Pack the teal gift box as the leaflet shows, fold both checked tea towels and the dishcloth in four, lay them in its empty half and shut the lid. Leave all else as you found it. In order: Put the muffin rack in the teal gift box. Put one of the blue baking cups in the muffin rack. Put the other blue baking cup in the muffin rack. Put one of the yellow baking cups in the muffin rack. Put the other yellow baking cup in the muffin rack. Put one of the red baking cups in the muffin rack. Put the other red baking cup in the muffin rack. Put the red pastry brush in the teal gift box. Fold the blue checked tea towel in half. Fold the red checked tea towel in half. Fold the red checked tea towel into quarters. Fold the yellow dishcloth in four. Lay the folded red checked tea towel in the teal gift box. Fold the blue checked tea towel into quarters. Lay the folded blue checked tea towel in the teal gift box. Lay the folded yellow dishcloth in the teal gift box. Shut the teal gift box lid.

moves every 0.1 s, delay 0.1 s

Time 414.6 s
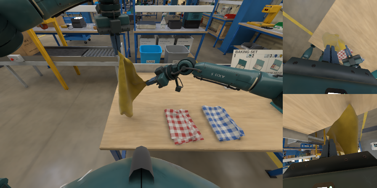C543 R506592363434568532464509407002e601551297 L471550359499600503589500546002e426515302 E500543

R510483498495494484500 L490509499499491499500
R508483498496494484500 L490511499499492499500
R508483499496494483500 L490513498499492500500
R508483498496494483500 L491514498499492500500
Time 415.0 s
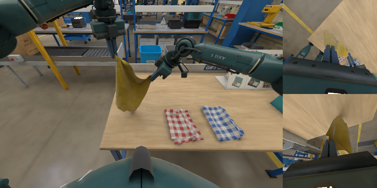C543 R511583362453586520477511403002e594539302 L467555358499600501581500558002e420517302 E500543

R508484498496494484500 L492513499500492500500
R507485498496494484500 L492512499500493500500
R506486498496494484500 L493513499499494500500
R505487498496494484500 L494513499499495500500
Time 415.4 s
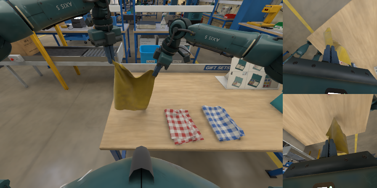C543 R514577361471595513487509401002e587532304 L464560358499600501575500566002e416519301 E500543

R504489499495494484500 L494513499500495500500e493502498
R502491498495494484500 L494513499500495499500
R500492497496494484500 L495513499500495499500
R499493498497494484500 L495513499499496500500
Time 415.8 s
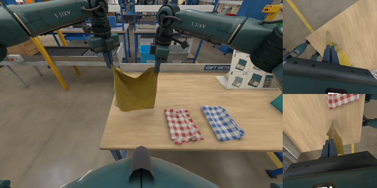C543 R515572360497600504500504400002e572524307 L461566357500600501569500572002e412521300 E500543

R499494499497495487500 L497510499500497500500
R499497499498497492500 L498508499500497500500
R499499499499498496500
hold
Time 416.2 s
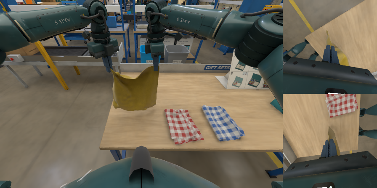C543 R515570360510599501505500400002e563522308 L460570357500600500567500575002e411523300 E500543

hold
hold
hold
hold
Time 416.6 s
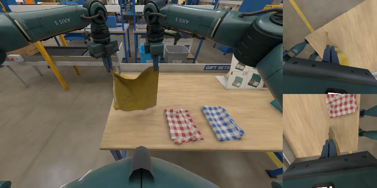C543 R515570360511599501506500400002e563522308 L460570357500600500567500575002e411523300 E500543

hold
hold
hold
hold
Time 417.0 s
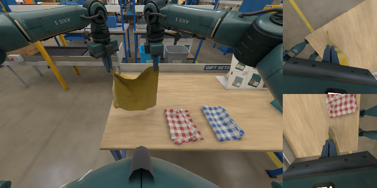C543 R515570360510599501505500400002e563522308 L460570357500600500567500575002e411523300 E500543

hold
hold
hold
hold
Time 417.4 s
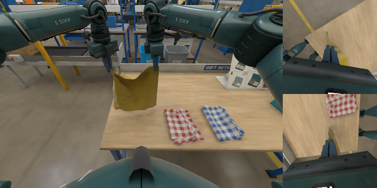C543 R515570360510599501505500400002e563522308 L460570357500600500567500575002e411523300 E500543

hold
hold
hold
hold
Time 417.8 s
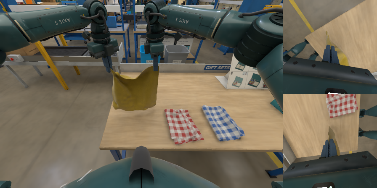C543 R515570360510599501505500400002e563522308 L460570357500600500567500575002e411523300 E500543

hold
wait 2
L500500500500499500500
R502500500500500499500 L498500500500496500500
R504500500500500498500 L496500500500494500500
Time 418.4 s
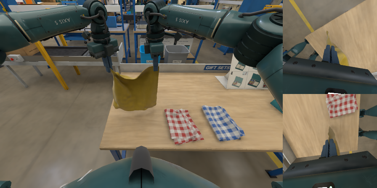C543 R515570360511599501505500400002e563522308 L460570357500600500566500575002e411523300 E500543

R505500500500500498500 L496500500500493500500
R504501500500500498500 L496500500500492500500
R504501500 L496500500500492500500
R504500500500500498500 L496500500500492500500
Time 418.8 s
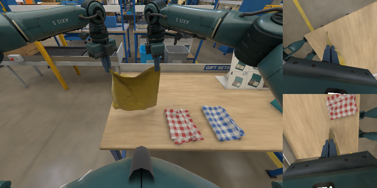C543 R517570360513599501505500400002e563522308 L458570357500600500558500581002e410523300 E500543

R505500500 L496500500500492500500
R504501500500500498500 L496500500500492500500
R504501501500500498500 L496500500499492500500
R504500501 L497500500499493500500
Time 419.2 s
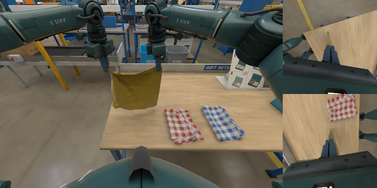C543 R518570360516599501505500400002e564521307 L456570357500600501548500588002e409523299 E500543

R503500500500500499500 L498500500
hold
hold
hold
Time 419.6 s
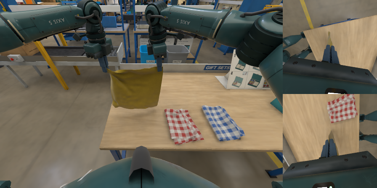C543 R520570360517598501505500400002e564521307 L455570357500600500542500591002e408523299 E500543

hold
hold
hold
hold
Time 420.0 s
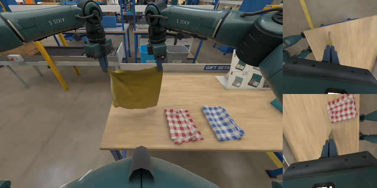C543 R519570360517598501505500400002e564521307 L455570357500600500542500591002e408523299 E500543

hold
hold
R500504496 L500504497
R500509492 L500509493
R500514489 L500514488
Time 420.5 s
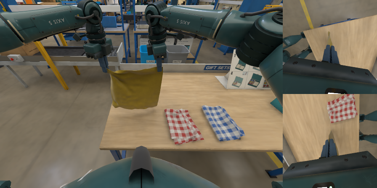C543 R520572359517598501505500400002e566522307 L455571356500600500542500591002e407523298 E500543

R500516486 L500516485
R501516483 L500516484
R501516483e512501498 L501516483
R501516482 L501516482
